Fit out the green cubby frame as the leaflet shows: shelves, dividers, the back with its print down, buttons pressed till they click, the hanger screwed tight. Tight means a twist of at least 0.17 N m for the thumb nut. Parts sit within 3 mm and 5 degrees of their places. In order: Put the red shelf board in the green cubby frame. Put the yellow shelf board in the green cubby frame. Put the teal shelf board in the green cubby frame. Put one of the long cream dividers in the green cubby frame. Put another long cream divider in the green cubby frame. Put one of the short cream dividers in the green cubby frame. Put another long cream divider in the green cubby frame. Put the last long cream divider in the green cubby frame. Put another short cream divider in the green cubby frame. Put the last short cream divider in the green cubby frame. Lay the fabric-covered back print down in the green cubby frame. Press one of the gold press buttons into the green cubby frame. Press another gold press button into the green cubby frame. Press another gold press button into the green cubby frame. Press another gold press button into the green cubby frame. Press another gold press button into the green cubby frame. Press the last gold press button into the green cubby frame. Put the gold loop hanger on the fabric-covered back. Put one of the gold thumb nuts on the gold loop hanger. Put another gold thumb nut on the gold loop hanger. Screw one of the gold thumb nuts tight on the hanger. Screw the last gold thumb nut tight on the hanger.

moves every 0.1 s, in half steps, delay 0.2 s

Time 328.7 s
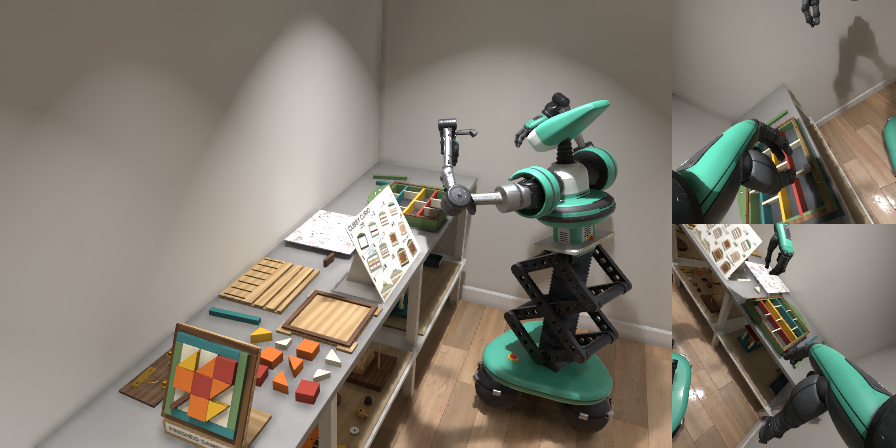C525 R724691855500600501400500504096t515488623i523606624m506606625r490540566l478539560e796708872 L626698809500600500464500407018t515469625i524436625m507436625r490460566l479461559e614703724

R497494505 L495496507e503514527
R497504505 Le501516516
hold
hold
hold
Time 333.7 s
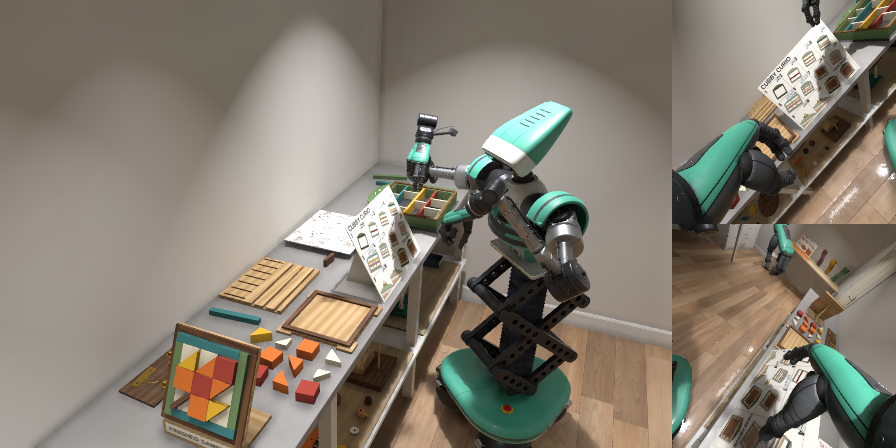C525 R581686727500600500463500407096t515488623i523606624m506606625r490540566l478539560e592702801 L592693619500600500576500435018t515469625i524436625m507436625r490460566l479461559e663704583

R476504583490508505500t500513500i501488500m500488500e576512570
R475504595490508505500t500512500i500489500m500488500e576524560
R474506597492508506500t500512500i500489500m500488500e563536541
R471508600491508508500t500513500i500488500m500488500e546552520
R468508605491510508500t500512500i500494500m500488500e538556511
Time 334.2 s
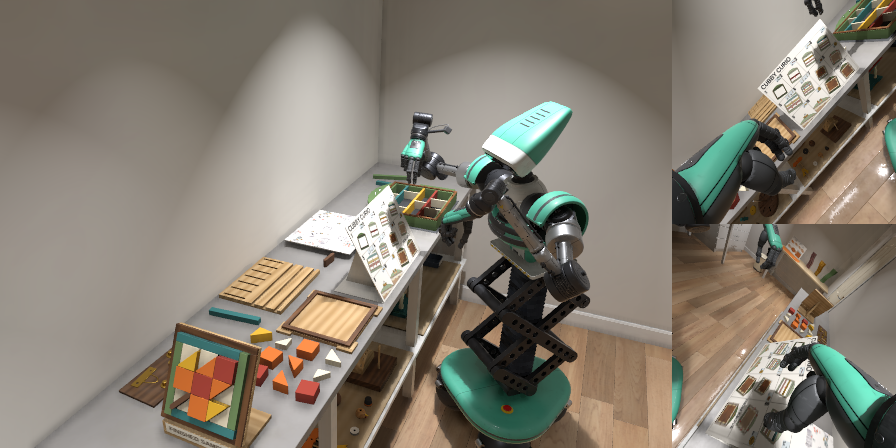C525 R576686742497600494459493409068t515505624i524585626m506590625r490540566l478539560e607704816 L592693619500600500576500435018t515469625i524436625m507436625r490460566l479461559e663704583

R468506610492510506500t500509500i500494500m500495500e537544509
R470508610492510506500t500502500m500495500e540532512
R470506610491510508500t500502500e538524511
R468508610491510508500t500505499i500496499m500496499r500500499e535520510
R468512605492508506500t499500500i500500499m501499500e531514509
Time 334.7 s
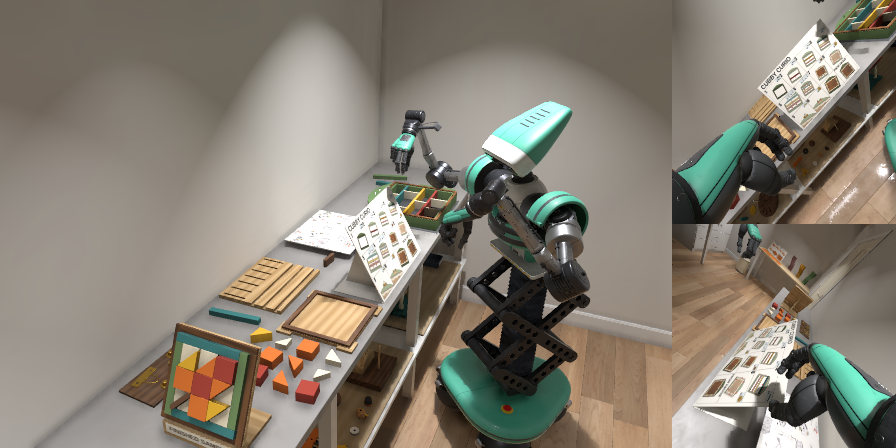C525 R568688768490598486453483414039t515520624i524573626m506575625r490540566l478539560e618716820 L592693619500600500576500435018t515469625i524436625m507436625r490460566l479461559e663704583

R464518602492510506500t499500500i500501500e529510508
R459532590490510507500t500499500e519522499
R454548580490510507500e511534491
R448566566490510507500r500500501e506540485
R443576559490512507500
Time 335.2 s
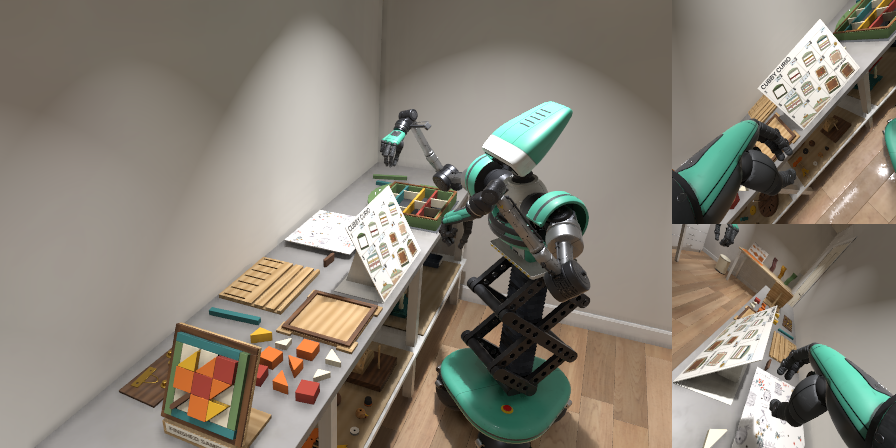C525 R559692793482596479447472420036t515521624i524572625m507573625r490540566l478539560e625720822 L592693619500600500576500435018t515469625i524436625m507436625r490460566l479461559e663704583

R441580554489512509500
R443580554489512509500
R443580554490512507500
R443580554490512507500
R441580552489510509500
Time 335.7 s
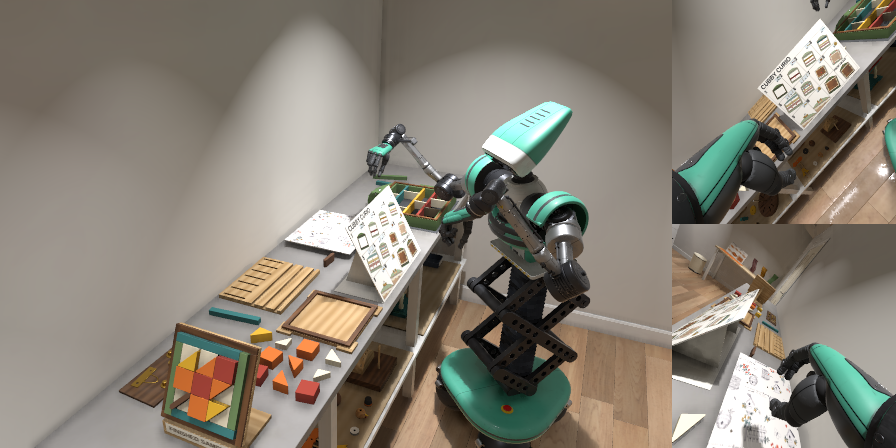C525 R545710808473592471443461428036t515521624i524572625m507573625r490540566l478539560e627730818 L592693619500600500576500435018t515469625i524436625m507436625r490460566l479461559e663704583

R441582552489510509500
R441582552489512509500
R441580552489512509500
R444580548489512509500
R450578544490510507500
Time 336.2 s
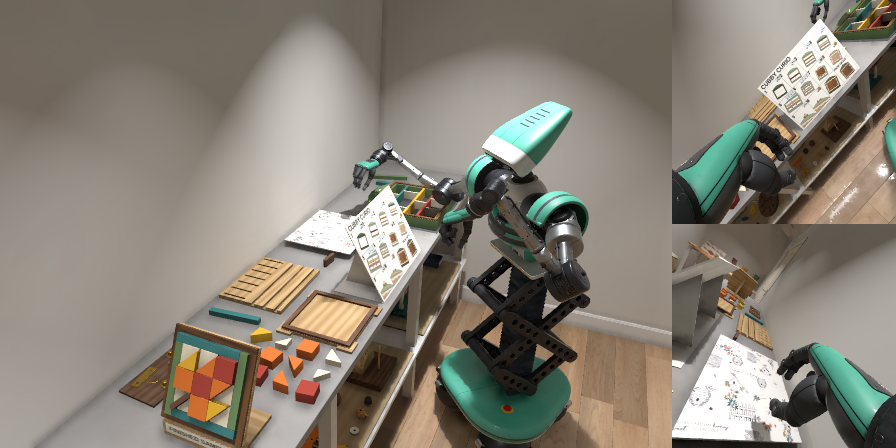C525 R530730822464587465440450438036t515521624i524572625m507573625r490540566l478539560e623733815 L592693619500600500576500435018t515469625i524436625m507436625r490460566l479461559e663704583

R464574531494508505500
R479566517
R490552505
R496532501
R500516500
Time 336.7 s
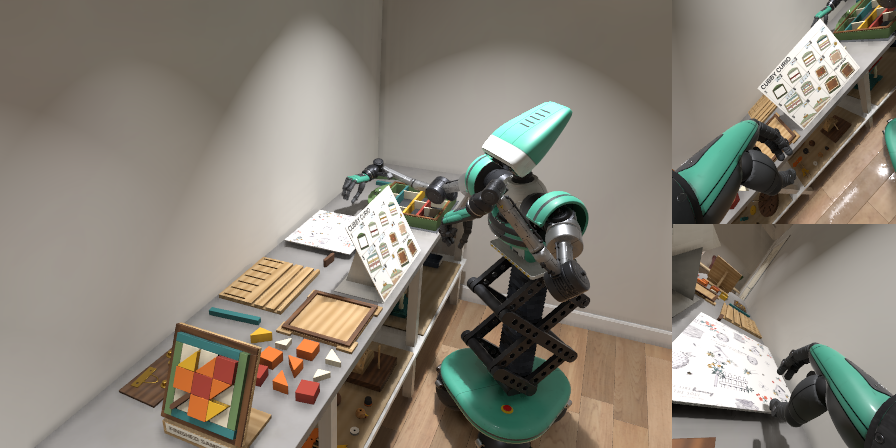C525 R519749831457582462438443446036t515521624i524572625m507573625r490540566l478539560e615730812 L592693619500600500576500435018t515469625i524436625m507436625r490460566l479461559e663704583

R500506500
hold
hold
hold
hold
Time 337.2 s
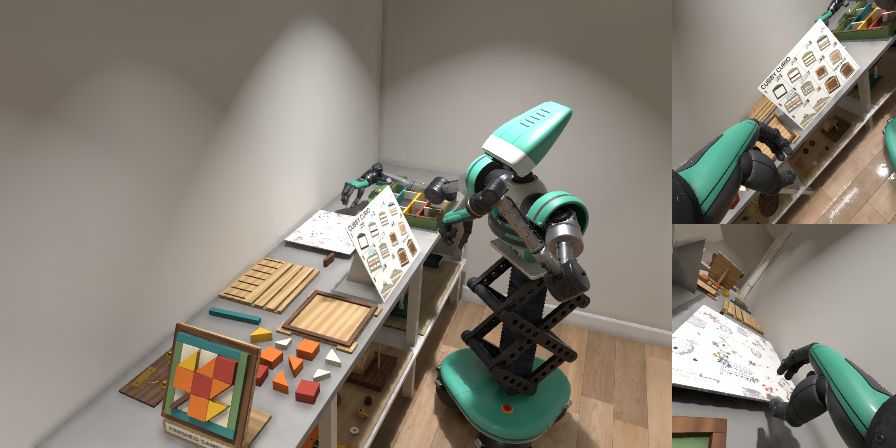C525 R519754831457582462438443446036t515521624i524572625m507573625r490540566l478539560e615730811 L592693619500600500576500435018t515469625i524436625m507436625r490460566l479461559e663704583

hold
R500498500
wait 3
R500510494499500502500
R498524487
R497540482
R495548480498502499500
R495544482
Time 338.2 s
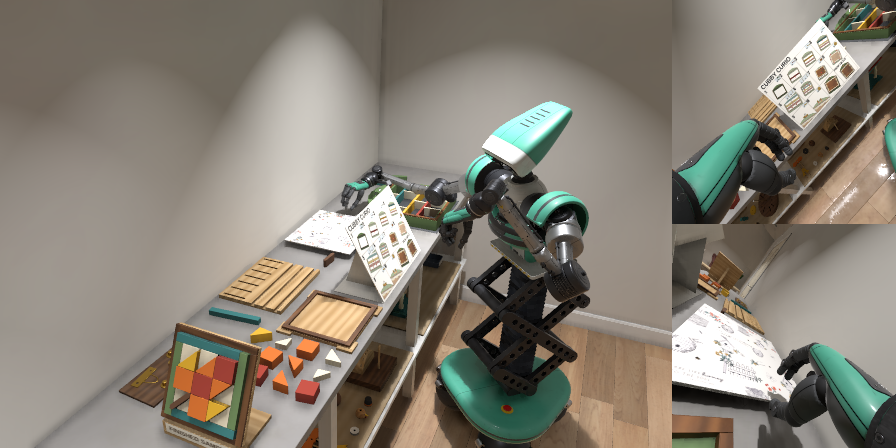C525 R519756830456582462439442446036t515521624i524572625m507573625r490540566l478539560e615731810 L592693619500600500576500435018t515469625i524436625m507436625r490460566l479461559e663704583

R492534483500500500500
R489518480
R489508474
R490500476
R492498483
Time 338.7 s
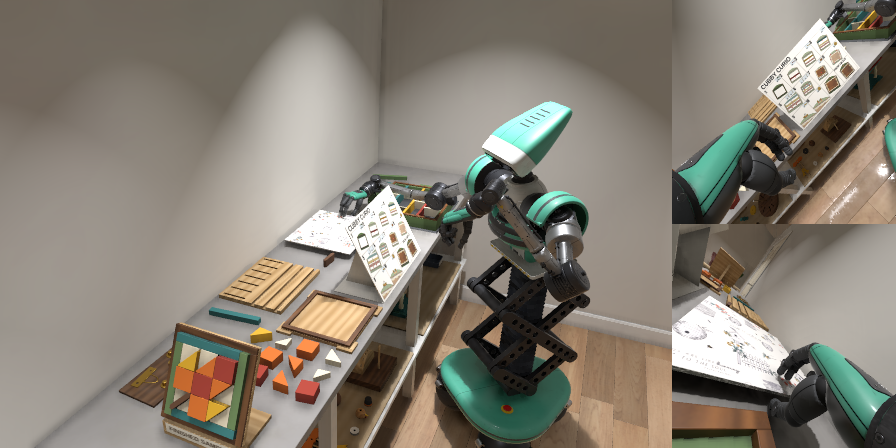C525 R516765825457582462438442446036t515521624i524572625m507573625r490540566l478539560e614735807 L592693619500600500576500435018t515469625i524436625m507436625r490460566l479461559e663704583

R495498490
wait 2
Rt500499500i500497500m500497500
Ri500495500m500495500
Ri500495500m500495500
Ri500495500m500495500
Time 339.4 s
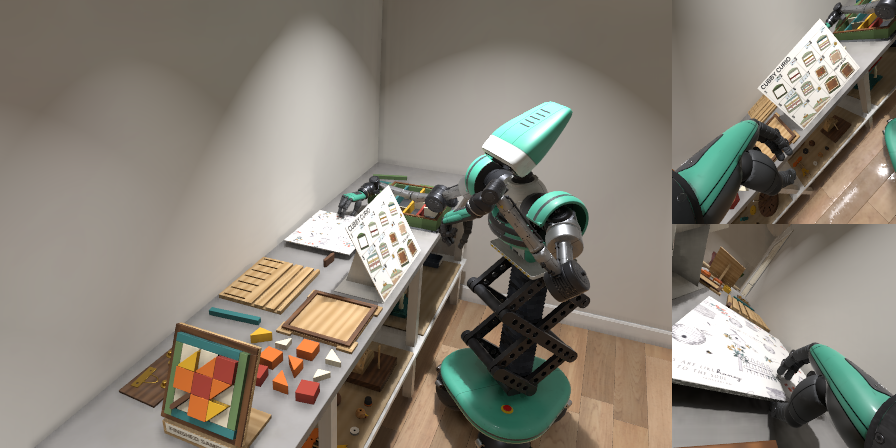C525 R515765821457582462438442446037t515520624i524572625m507572625r490540566l478539560e615737806 L592693619500600500576500435018t515469625i524436625m507436625r490460566l479461559e663704583

Ri500495500m500495500
Ri500495500m500495500
Ri500495500m500495500
Ri500495500m499500500
Ri500494500
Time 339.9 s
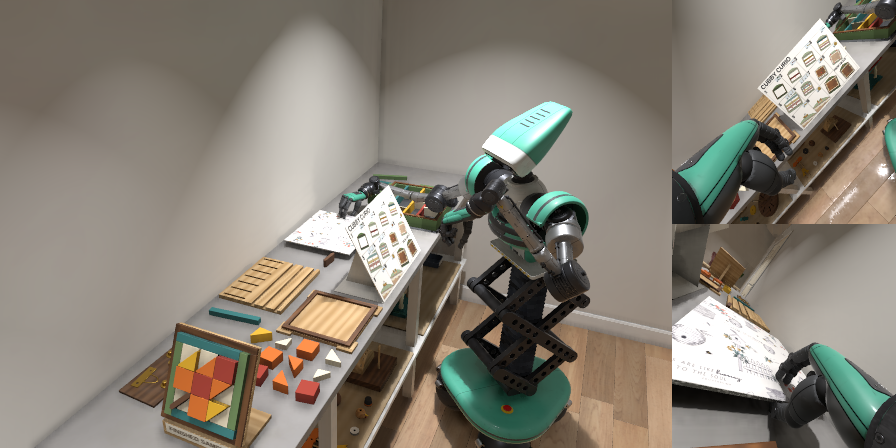C525 R515765821456582462438442446030t515519624i524563625m507564626r490540566l478539560e615737806 L592693619500600500576500435018t515469625i524436625m507436625r490460566l479461559e663704583

Rt500502500i500498500m500498499
Rt501508500i499497499m500495499r500501499l501501499
Rt501510499i499496498m500495498r500500497l501501498
Rt501508499l501500497
Rt501508498m500495498r500500497l500500497
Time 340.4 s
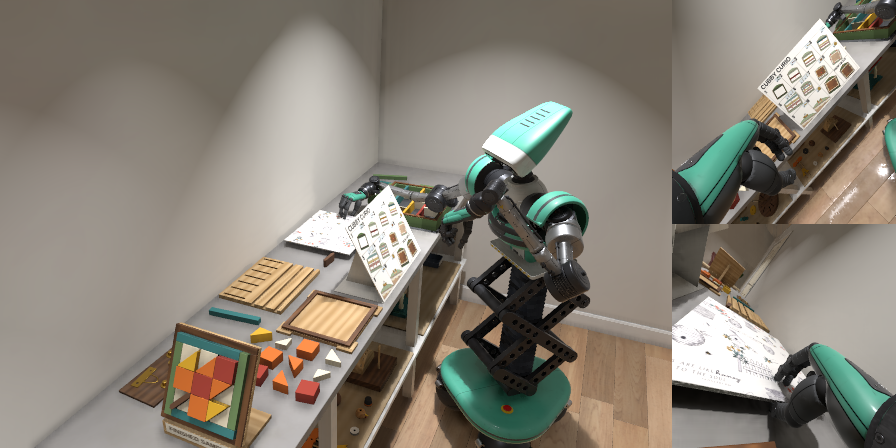C525 R515765821456582462439442446026t515520625i524560626m506562625r490540566l479539559e615737806 L592693619500600500576500435018t515469625i524436625m507436625r490460566l479461559e663704583

Rt501509498i499495498r500500497
Rt501510498r500500497l500500498
Rt501511498i499494498m500495499r500500497l500501498
Rt501513498l500501498
R500496500 L500494500
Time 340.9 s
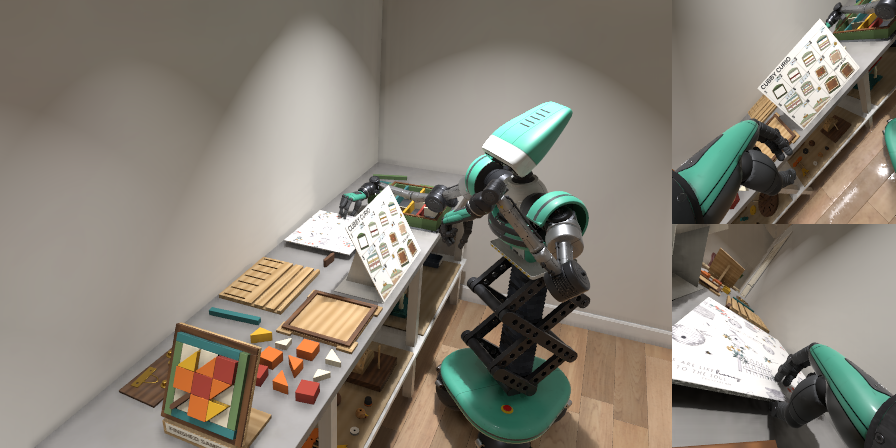C525 R515765821456581462439442447024t515521624i524559625m506561625r491540561l479539555e615737806 L592693619500600500576500435018t515469625i524436625m507436625r490460566l479461559e663704583

R500480500500500500500t501514498i499494498m499494498r500501498l500501498e501478498 L502480501e496488505
R500460500e497456495 L504460501499500502500e495472511
R500442500e493440494 L504444501e496458513
R502442501t501513497i499494499m500491497r499501498l500501499e495442494 L504442501e492456514
R500448500e495446494 L501450498e492458512
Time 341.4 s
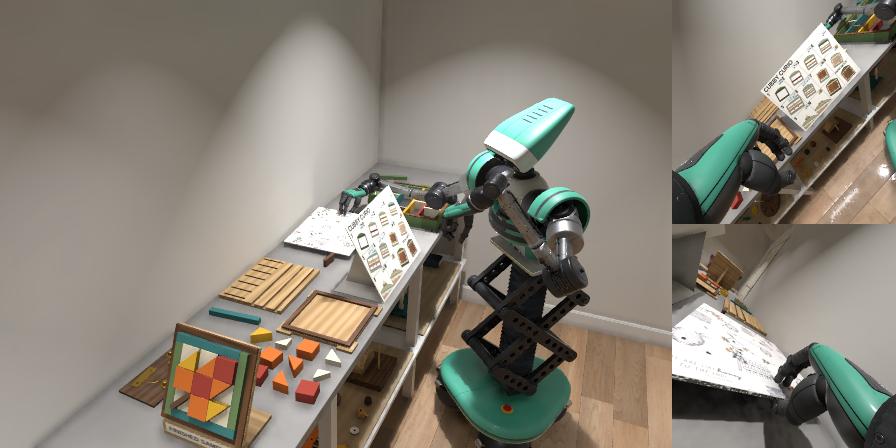C525 R515759821455581461439441447018t515525624i523556624m506560625r491541558l478541552e614733805 L592687619499600500576500435018t515469625i524436625m507436625r490460566l479461559e662702584

R500458500i499495499m500491497l500500499e497446497 L498460499e499462510
R500462500t500510498i499495499m499491497r500502499e497444497 L498464499e501464511
R501468502e495440496 L498470499e504466509
R501484502503500497500t500511498m499492497e493452496 L498484499501500498500e504478507
R500498500 L498498499e501494504
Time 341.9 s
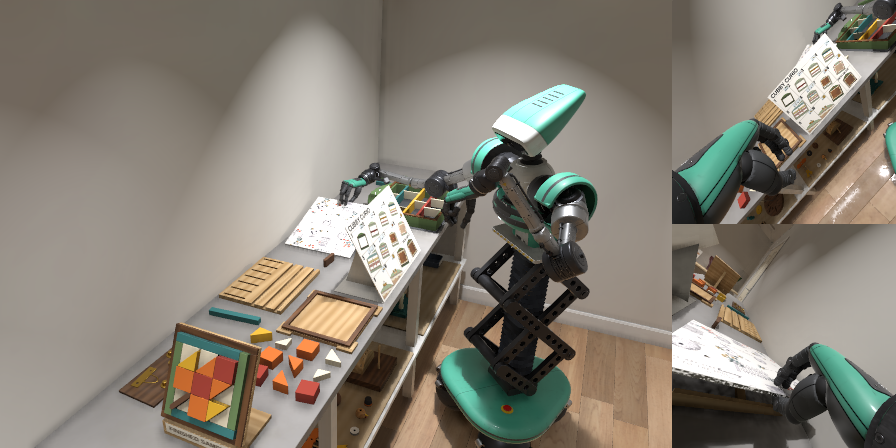C525 R515747821456581461439441447011t515528623i523552624m506557625r490543556l478542551e613719804 L592676619499600500576500435018t515469625i524436625m507436625r490460566l479461559e661691587

Rt501512497i500496499m500491497
hold
hold
hold
R501494496504500499500
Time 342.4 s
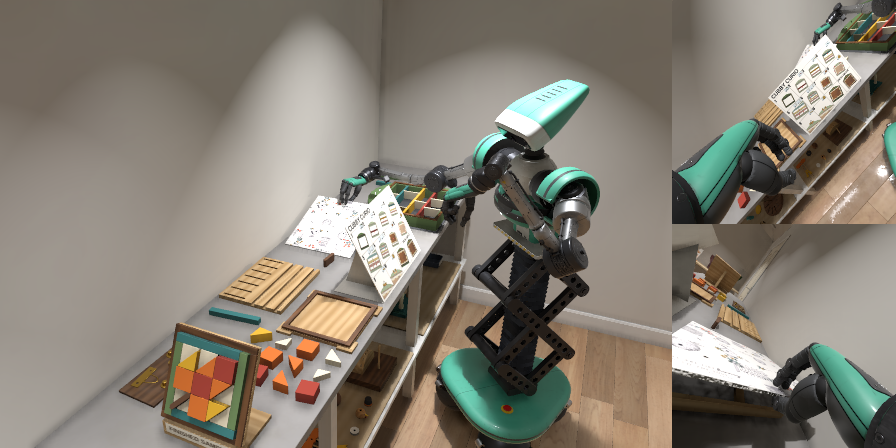C525 R515747821456581462439442446010t515528624i524551625m507556625r490543556l478542551e612713804 L591675619500600500576500435018t515469625i524436625m507436625r490460566l479461559e661689588

R498488491510498503500
R494476484517498507500
R491462474521496508500
R489446468518496509500
R485434465515494506500
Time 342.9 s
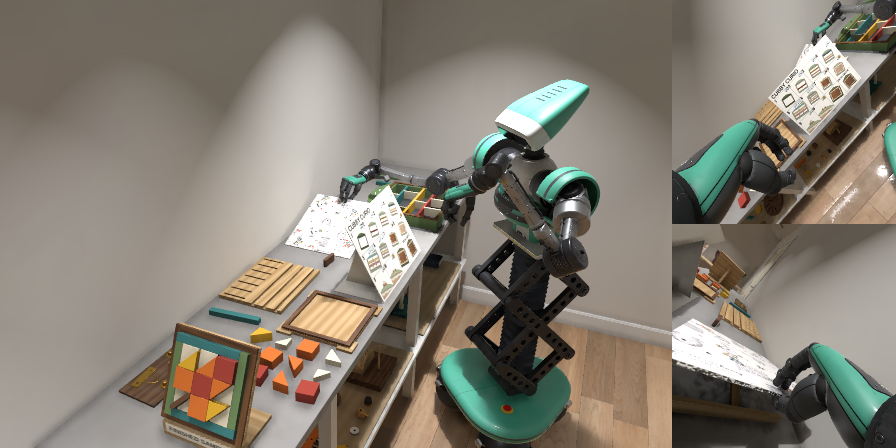C525 R514744820453582468442444441009t515528624i524551625m507554625r490543556l478542551e614716802 L592675619500600500576500435018t515469625i524436625m507436625r490460566l479461559e661689588

R484430462513494504500
R482428461512496501500
R481430459512496503500t499512497i499494498m499494497
R480432455512494503500
R477434452512494501500
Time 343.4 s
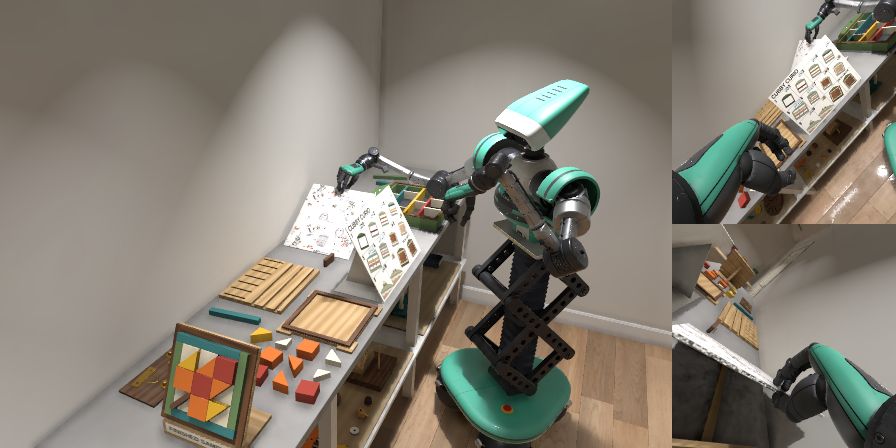C525 R510727811451584477447449432005t515531623i524551625m507552624r490543556l478542551e614719801 L592675619500600500576500435018t515469625i524436625m507436625r490460566l479461559e661689588

R475438449513494499500
R474440447512494501500
R474442445512494501500
R473446442510494501500t500511497i498494498m500496499
R472450440511494499500
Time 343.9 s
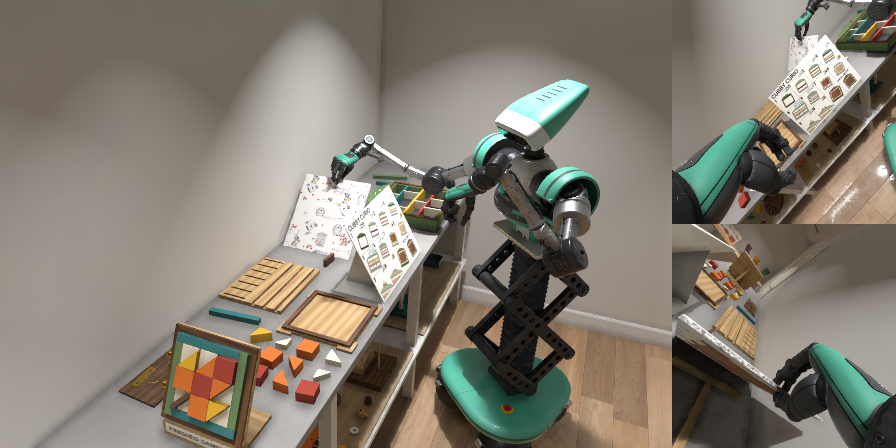C525 R504712798450585483451457424002t515532623i524550625m506550623r490543556l478542551e608714799 L592675619500600500576500435018t515469625i524436625m507436625r490460566l479461559e661689588

R471454435511492499500
R469458435513492499500t500512497i498493498m499495498
R468462432513494498500
R466466430513494498500
R467470428511492497500
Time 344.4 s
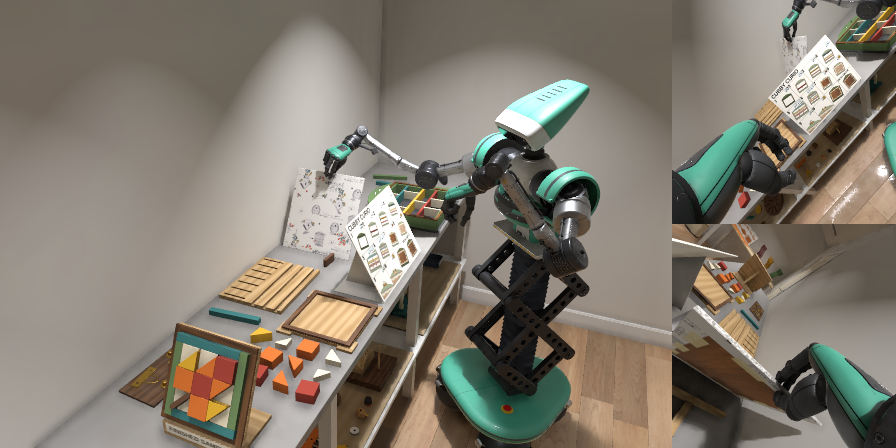C525 R496700783452587489455465417001t514533623i524549625m506550624r490543556l478542551e600705794 L592675619500600500576500435018t515469625i524436625m507436625r490460566l479461559e661689588

R465474427511492497500
R465480427511494497500
R463484427513494498500
R464488431513494498500
R466492436511494497500
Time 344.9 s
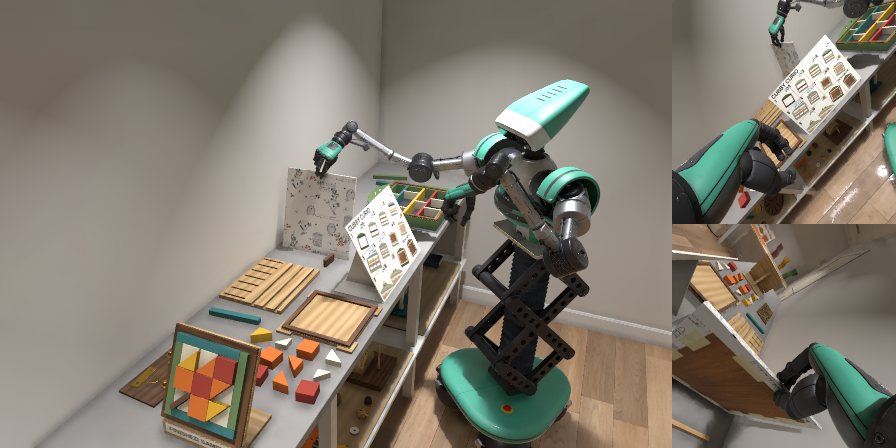C525 R488694765456590496459476412001t514534624i524549625m505550625r490543556l478542551e590694784 L592675619500600500576500435018t515469625i524436625m507436625r490460566l479461559e661689588

R475494451507496498500
R482496468504496499500
R491498487502498499500i497492497m500494497
hold
hold
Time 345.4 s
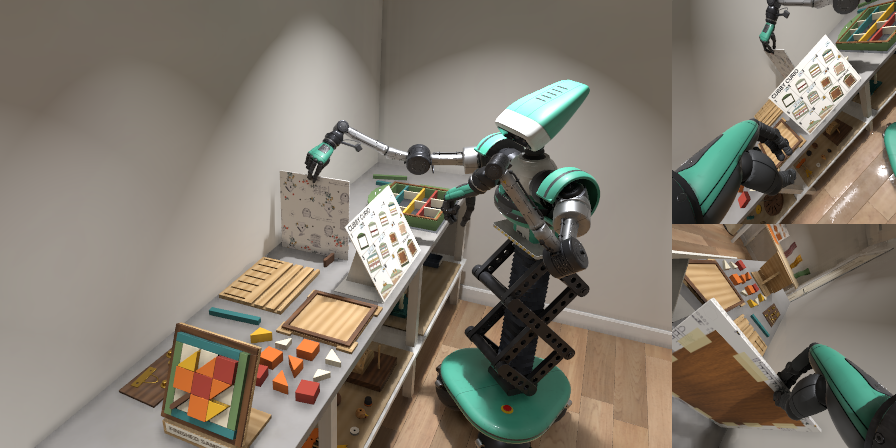C525 R482692752458591501463484409001t514534623i524549625m506550625r490543556l478542551e585681773 L592675619500600500576500435018t515469625i524436625m507436625r490460566l479461559e661689588

R500498500499500502500
hold
hold
hold
Rt500505499i499496499m500497499
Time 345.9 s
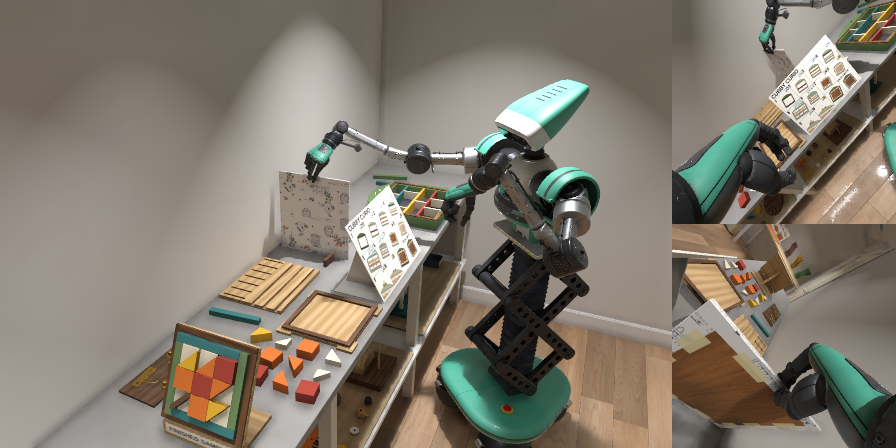C525 R481692752458591501463484409002t514533624i524549625m506550625r490543556l478542551e585680773 L592675619500600500576500435018t515469625i524436625m507436625r490460566l479461559e661689588

Rt500501500i500501500m500499500
Rt500499500m500501500
Rt500499500i500502501m500502500
Rt500499500i500504501m500503500
Rt500498500i501508502m500503500
Rt500497499i501507500m500504499
R502500501m500503500
Rt501500500i500507499m500507500r500499502l500499501
Rt501501501i500506500r500498506l501498505
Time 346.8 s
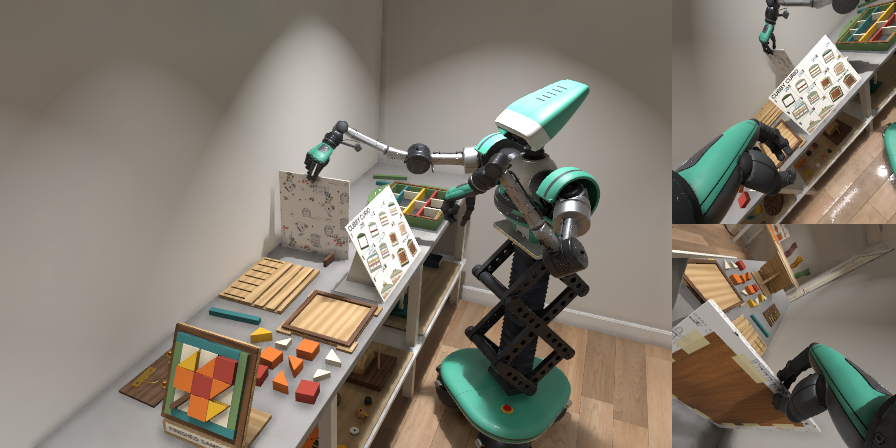C525 R481692752458591501463484409010t514529624i524554626m506555625r490543556l478542551e585680773 L592675619500600500576500435018t515469625i524436625m507436625r490460566l479461559e661689588

R498502501t501503501r500499505
R494508500t500503501r500499502l500499503
R494510498t500505500i500494499m500496500r500499505l500499505
Rt500506500i500494500r500499505
Rt500506500i500494500m500496500l501500503
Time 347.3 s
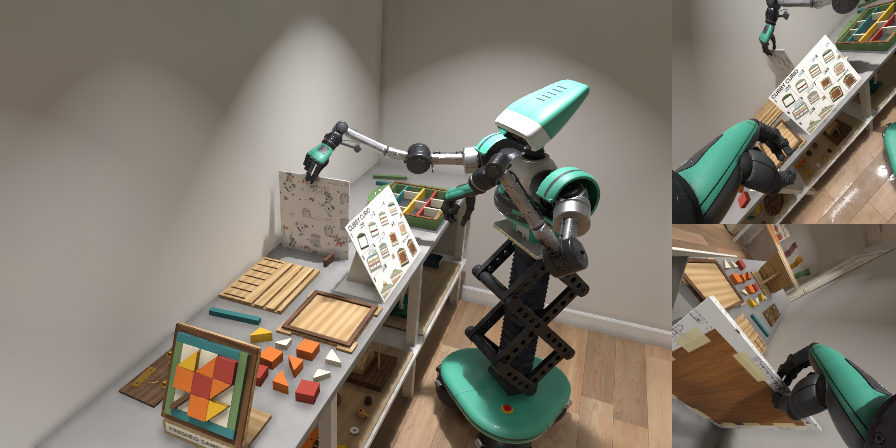C525 R481693752458591501463484409014t515531625i524560626m506561625r490541561l478539556e585680773 L592675619500600500576500435018t515469625i524436625m507436625r490460566l479461559e661689588

Rt500505500i500495500m500496500
Rt500505500i499495500m500496501
Rt500500499i499499499m500495500
Rt501505498i499496498m500499499
Rt501511496i499495497m500498497r500500498l500500498
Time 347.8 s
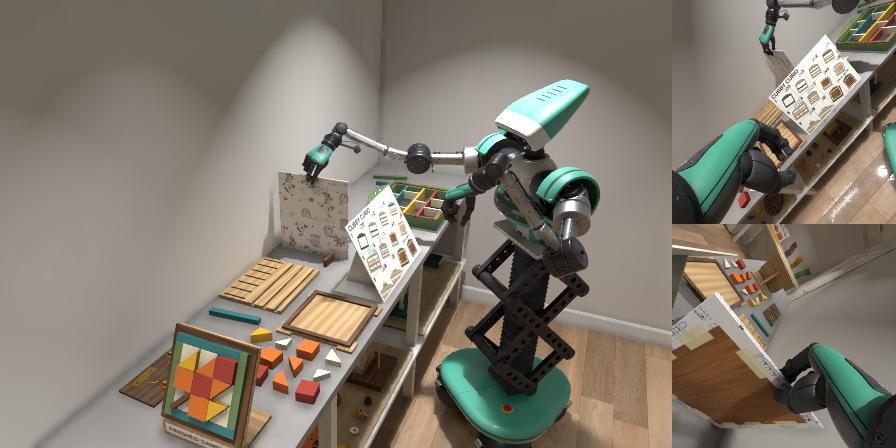C525 R481694752458591501463484409003t515536625i524554627m506555626r490540566l479539560e585680772 L592675619500600500576500435018t515469625i524436625m507436625r490460566l479461559e661689588

Rt502517495i498493498m500496497r500500497
Ri498492497m499494497r500500497l501500497
Rr500500497
Rr500500497l501501497
Rr500500497
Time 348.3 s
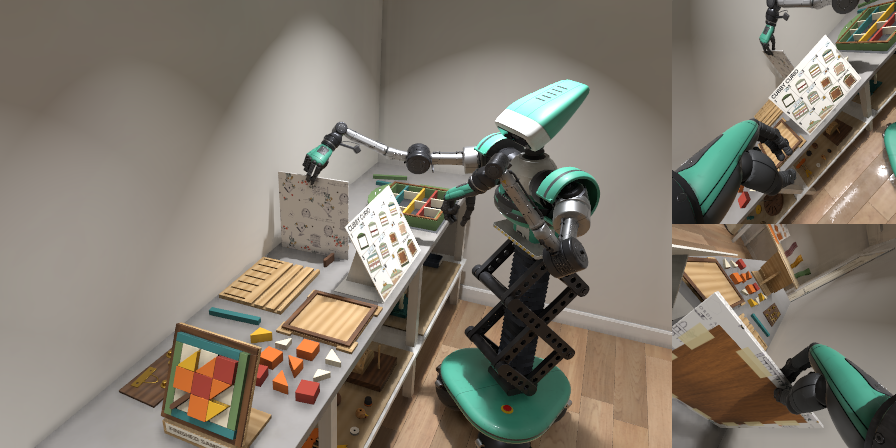C525 R481694752458591501463484409001t515538624i524553626m506554625r490540563l479539557e585680772 L592675619500600500576500435018t515469625i524436625m507436625r490460566l479461559e661689588

hold
Rr500501497l500500498
R500496500
R502486501e502484499 L502488501e502488501
R502466501r499501498l500501498e505462497 L504470501499500502500e505470504
R504446501499500502500e507438496 L504450501e503454505
R506438502e509422492 L504444501e500448506
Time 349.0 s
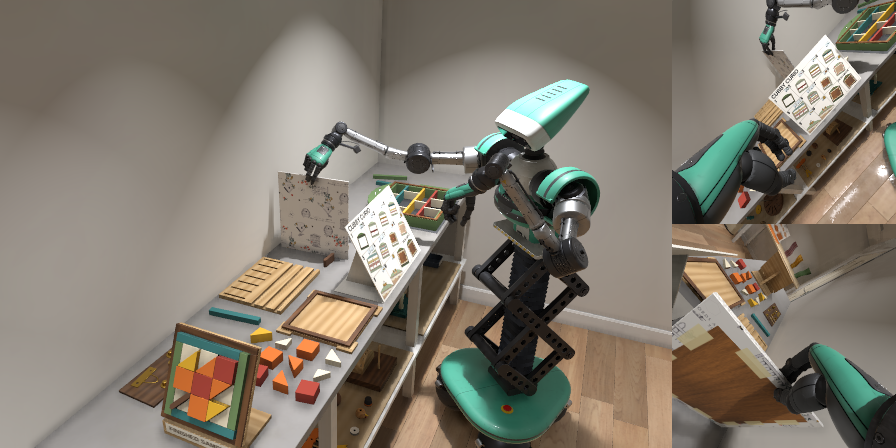C525 R480693752458591501463484409001t515538625i524553626m506554625r490541558l479540553e585679772 L592674619501600500576500435018t515469625i524436625m507436625r490460566l479461559e661688588

R504440501e509418492 L502446501e502446507
R500452500r500501499l500501499e509420490 L500456500e505452506
R498460499e509420490 L499462498e505456504
R499470498e509420490 L498470499e508460502
R498484499e507436492 L498484499501500498500e510472501
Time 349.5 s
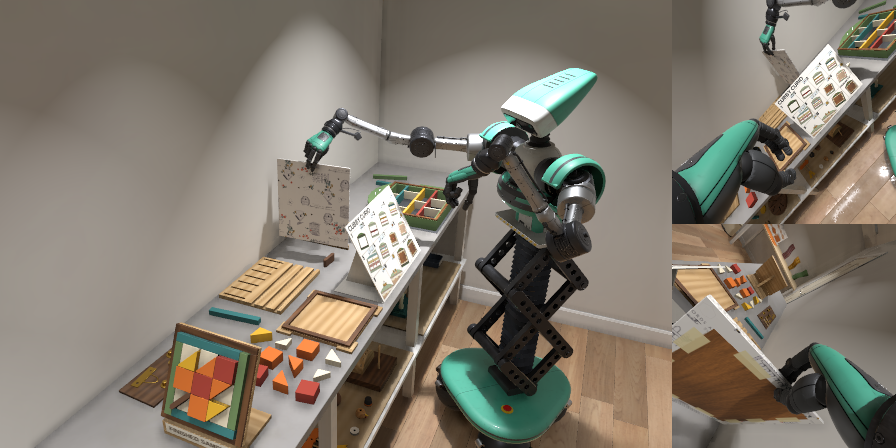C525 R481680752458591501463484409001t515538625i524553626m506554625r490542556l478541551e587661770 L592661619499600500576500435018t515469625i524436625m507436625r490460566l479461559e662676589

R500494500500502500500e504466495 Le506488500
hold
hold
R500496500
hold
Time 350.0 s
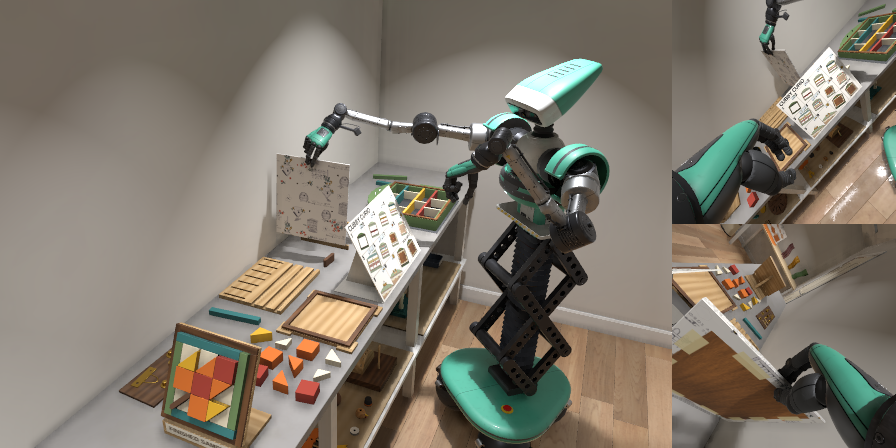C525 R481677752458591501463484409001t515538625i524553626m506554625r490543556l478542551e588648769 L592658619501600500576500435018t515469625i524436625m507436625r490460566l479461559e663670590

R503496503
R506494508
R513494514
R518494524501498498500
R525496534502498499500
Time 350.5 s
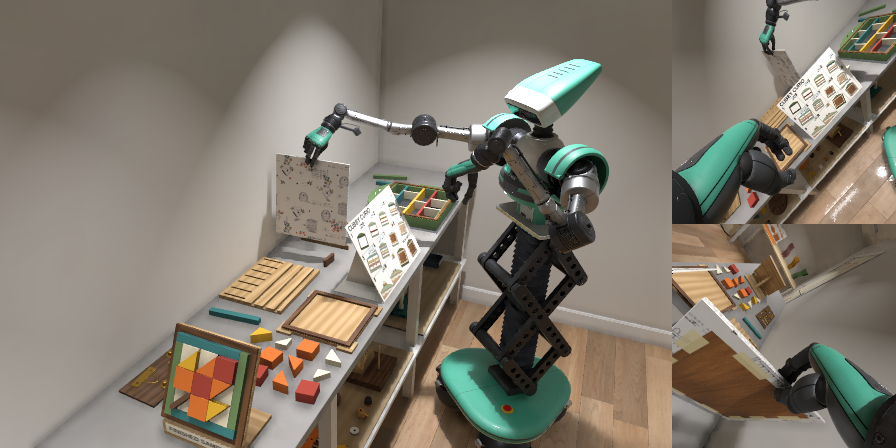C525 R481676752458591501462484409001t515538625i524553626m506554625r490543556l478542551e588651770 L592657619500600500576500435018t515469625i524436625m507436625r490460566l479461559e663670590

R532492547502500499500
R540492555503500497500
R542490562503498497500
R541492566503498497500
R540492570504498495500
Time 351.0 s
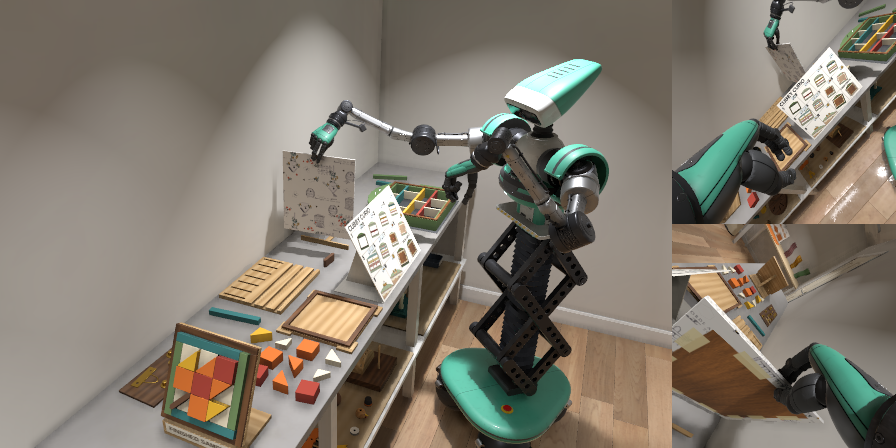C525 R487675762459591503463486408001t515538625i524553626m506554625r490543556l478542551e590663778 L591657619501600500576500435018t515469625i524436625m507436625r490460566l479461559e663670590

R540490572504498493500
R540490572504498493500
R542490572504498493500
R542492572504498493500
R545492567504496493500
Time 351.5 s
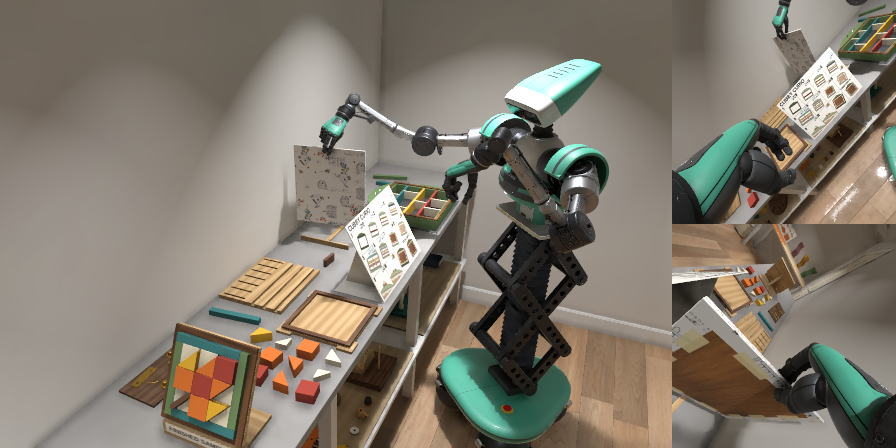C525 R497674780462593505464490407001t515538625i524553626m506554625r490543556l478542551e594667789 L592657619500600500576500435018t515469625i524436625m507436625r490460566l479461559e663670590

R547490559503494490500
R553490553503490488500
R558490544502484486500
R562492537500482485500
R564492529501480484500
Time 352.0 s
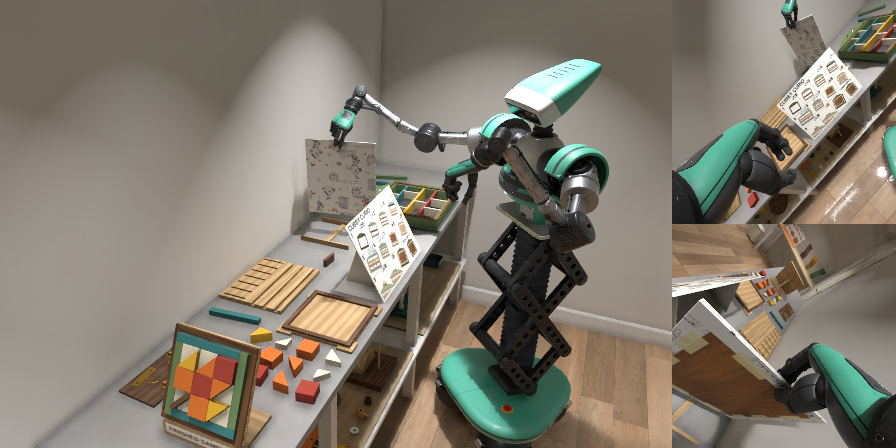C525 R509672796469595507467496406001t515538625i524553626m506554625r490543556l478542551e598666797 L592657619500600500576500435018t515469625i524436625m507436625r490460566l479461559e663670590

R566492523501480484500e516494523
R565492513501482484500t501515494e521498529
R561494499501482484500e528500533
R556498485499484483500e527498535
R553498474498486485500e529500536
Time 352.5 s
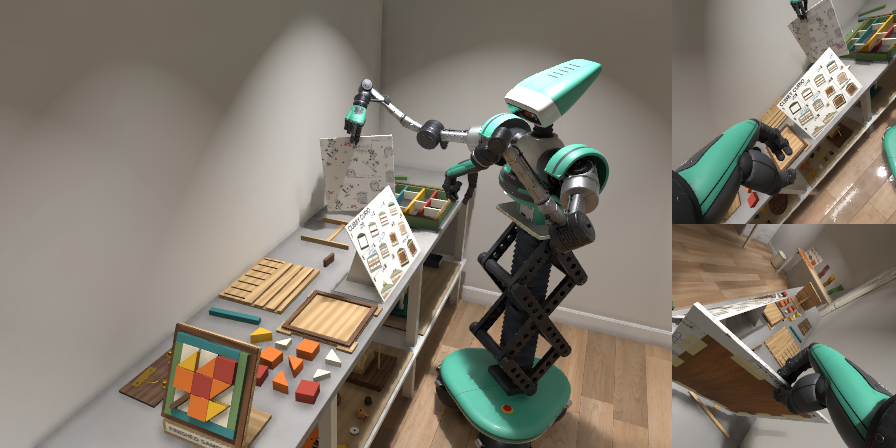C525 R525671803480598503483499401001t514538625i524553626m506554625r490543556l478542551e602665804 L592657619500600500576500435018t515469625i524436625m507436625r490460566l479461559e663670590

R550498463498486485500e525502528
R548500456498486485500e521502523
R544498455498488487500e518504518
R541500458498490487500e516504515
R533498464499490489500e514502510
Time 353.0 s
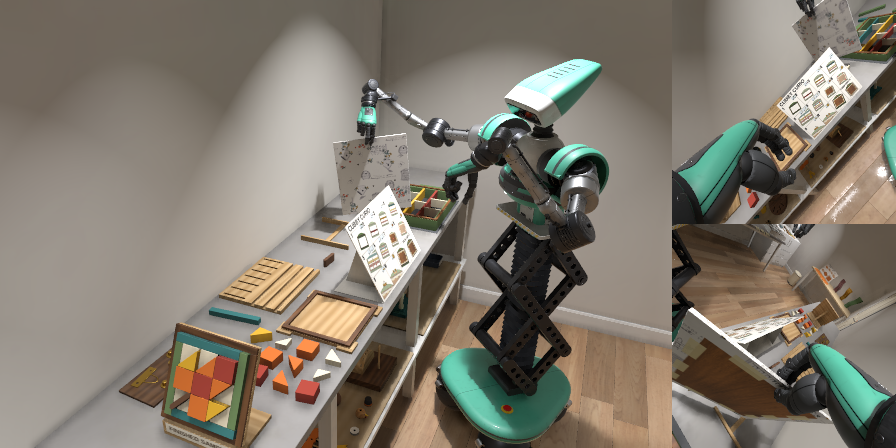C525 R538670797491600501496501400001t514538624i524553626m506554624r490543556l478542551e608666812 L592657619500600500576500435018t515469625i524436625m507436625r490460566l479461559e663670590

R527498472498492491500e506496508
R518498480498494493500e507496506
R512498489
R506498495
hold
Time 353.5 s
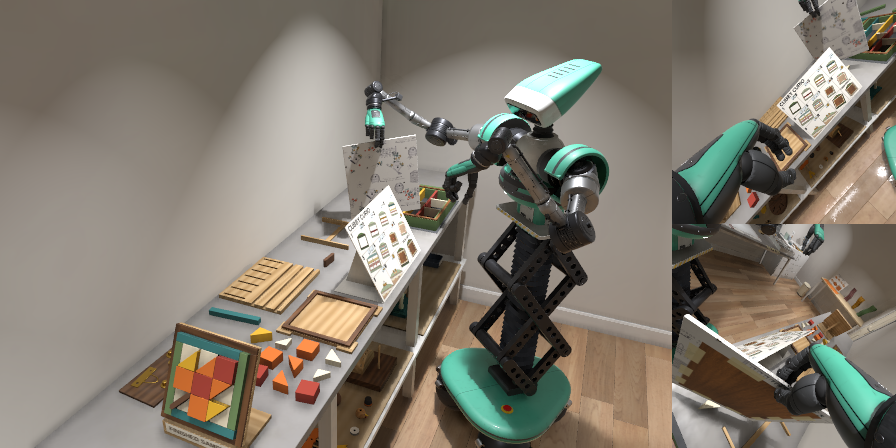C525 R546670789499600500504500400001t514538624i524553626m506554624r490543556l478542551e612666815 L592657619500600500576500435018t515469625i524436625m507436625r490460566l479461559e663670590

hold
hold
R501494498 L502496499
R502482499e497488495 L502484499e496492505
R502468501e499472496 L502470501e493480508
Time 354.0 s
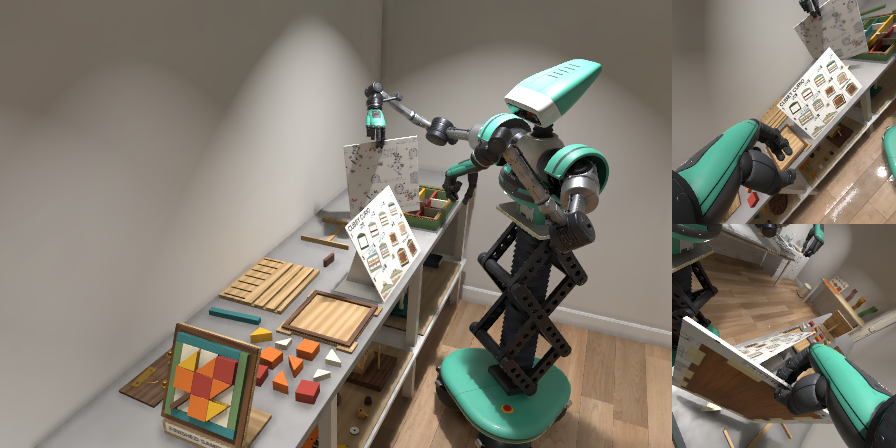C525 R547671788500600500504500400001t514538624i524553626m506554624r490543556l478542551e612666815 L592657619500600500576500435018t515469625i524436625m507436625r490460566l479461559e663670590

R502460501e501460496 L502462501e495470509
R502472501e501468498 L502474501e496478507
L500488500e494490507
hold
R499500498
